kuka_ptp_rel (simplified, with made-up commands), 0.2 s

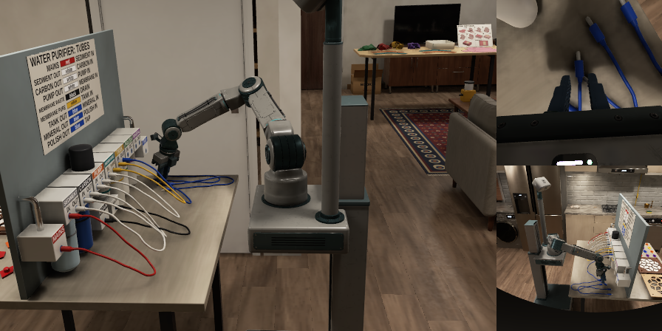R joints 75 67 66 98 -86 51 52, 574 -336 47, 30 -18 -94, -50 -87 0, 24. Torso joints 556. Base. Camera 22 1564 768, 10 -94 -33, -100 -9 -4

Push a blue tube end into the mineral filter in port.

PTP_REL {A1 -1.27, A2 1.46, A3 -1.65, A4 -1.51, A5 -1.05, A6 -1.10, A7 0.14}
